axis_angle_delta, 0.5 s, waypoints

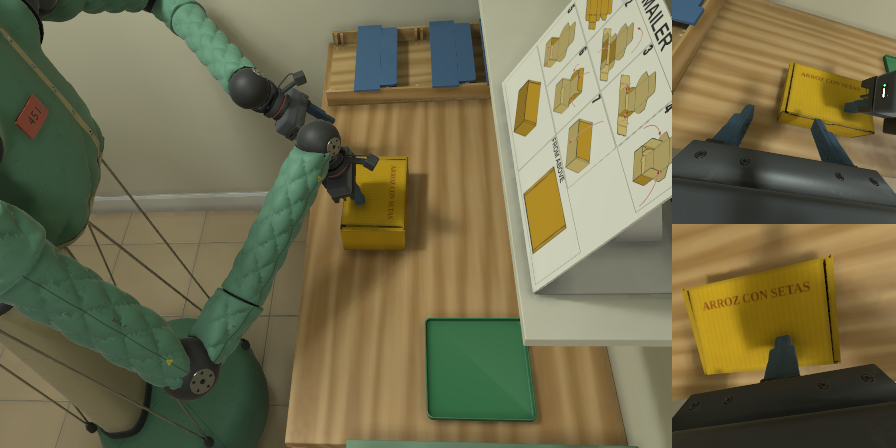R 651 71 98, 31 3 -95, -12 -99 -7, 0. L 598 229 156, 72 -13 -68, -17 -99 1, 80. Base. Camera 649 -811 1161, -4 61 -79, 99 -8 -12

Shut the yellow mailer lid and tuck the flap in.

right position: 0.0 0.0 -1.5
left position: 0.0 0.7 0.5; rotation: 0.20 0.98 -0.02 2.3
base: 0.0 0.0 0.0
